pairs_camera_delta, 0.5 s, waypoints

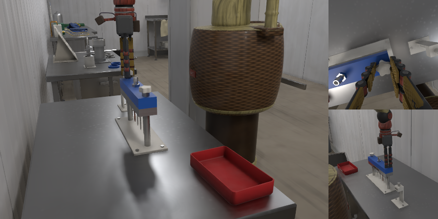R -124 -131 1025, 1 95 32, -7 -32 94, 32. Camera 389, -2 -95 -32

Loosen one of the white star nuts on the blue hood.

position x=+1 y=-1 z=-1 rotation rx=-0.2 ry=-16.6 rz=-5.7 grip=+15
